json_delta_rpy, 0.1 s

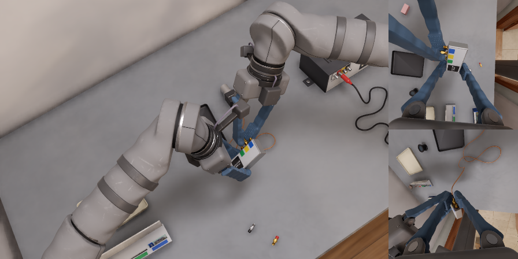R 531 -17 176, -21 41 -89, -1 -91 -41, 7. L 490 20 153, 1 -38 -93, -100 1 -1, 37. Camera 113 148 967, 52 -8 -85, -37 -92 -14

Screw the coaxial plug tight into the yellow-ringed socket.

{"right": {"position": {"x": 0.0, "y": 0.1, "z": 0.0}, "rotation": {"roll": -0.4, "pitch": -0.3, "yaw": 0.4}, "grip": 0.15}, "left": {"position": {"x": 0.6, "y": -0.1, "z": -0.4}, "grip": 0.16}}
